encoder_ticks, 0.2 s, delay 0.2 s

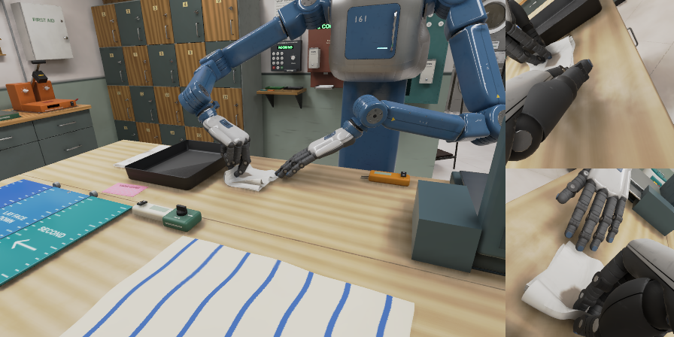R joints 37 58 -52 92 100 -68 -73, 627 -349 29, -1 0 -100, -1 100 0, 1, tips 22 52 178, 34 74 179, 9 75 179, -14 61 79, -31 59 72. L joints 22 23 -53 110 43 -68 -17, 513 -75 -15, 0 -1 -100, -26 96 -1, 42, tips 79 -148 105, 38 -204 137, 6 -218 144, -25 -205 138, -57 -174 121. Torso joints 518. Camera 1476 151 417, -83 -42 -37, -44 90 -4
2472,2707,1458,3095,3187,1276,1216,1,22,52,178,34,74,179,9,75,179,-14,61,79,-31,59,72,2299,2304,1446,3305,2534,1275,1851,42,79,-148,105,38,-204,137,6,-218,144,-25,-205,138,-57,-174,121,518

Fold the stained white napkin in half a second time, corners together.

2472,2706,1457,3095,3185,1276,1217,0,22,67,174,33,68,177,9,70,177,-14,60,80,-30,59,72,2309,2301,1447,3314,2536,1255,1861,40,79,-148,105,38,-203,138,7,-216,147,-25,-205,138,-56,-174,121,518
